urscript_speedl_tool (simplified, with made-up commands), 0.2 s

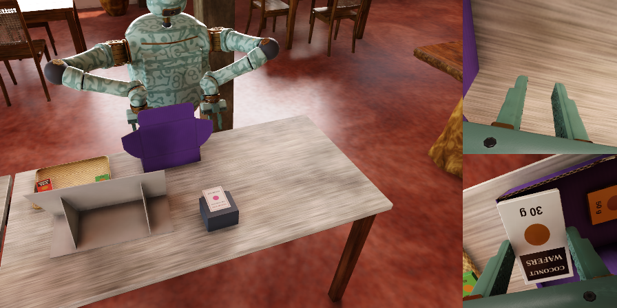R -371 893 1225, 0 100 0, 97 0 25, 57. L -61 920 1318, 12 93 -34, 94 0 35, 28. Base. Camera 1020, 1 63 77, 100 -1 0

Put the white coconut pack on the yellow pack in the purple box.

right: speedl(in_tool([-0.025, 0.259, 0.017, 0.00, 0.00, -0.19]), a=5)
right: rq_move(135)
left: speedl(in_tool([0.000, 0.000, 0.000, 0.00, 0.00, 0.00]), a=5)
left: rq_move(190)
set_base([0.000, 0.000, 0.00])
